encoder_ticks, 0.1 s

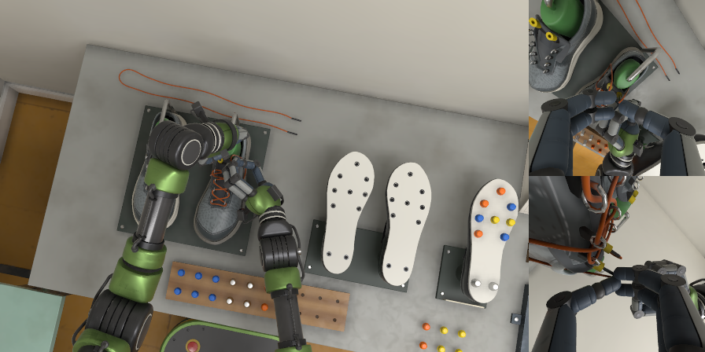R joints -19 11 69 6 -13 -53, 681 63 150, 66 75 11, -56 38 74, 0, tips 0 -4 129, 12 5 132, -12 4 130. L joints -8 33 76 27 -79 138, 691 85 192, 0 0 -100, 61 -79 0, 3, tips 0 11 129, 12 -9 130, -12 -9 131. Torso joints 674. Base. Camera 489 -66 1452, 13 4 -99, 19 -98 -1
1829,2169,2837,2121,1904,1442,0,0,-4,129,12,5,132,-12,4,130,1955,2421,2916,2353,1149,3617,3,0,11,129,12,-9,130,-12,-9,131,674,0,0,2048

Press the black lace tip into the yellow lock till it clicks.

1829,2169,2837,2122,1904,1442,0,0,-1,127,12,1,130,-12,1,130,1954,2421,2914,2352,1150,3615,3,0,11,130,12,-10,130,-12,-9,130,674,0,0,2048
